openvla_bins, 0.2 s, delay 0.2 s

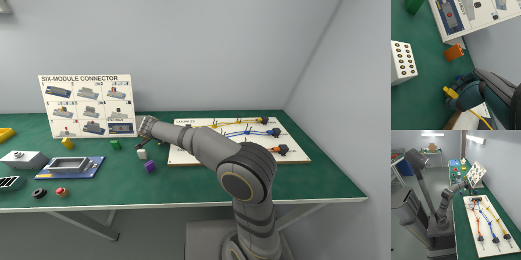R -159 55 629, 22 66 72, -39 -62 68, 20, tips 13 24 105, 18 56 105, 4 56 105. Base. Camera 475, 0 -75 -66

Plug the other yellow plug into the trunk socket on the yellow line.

128 128 128 128 128 128 0 128 128 128 128 126 128 128 128 128 128 128 128
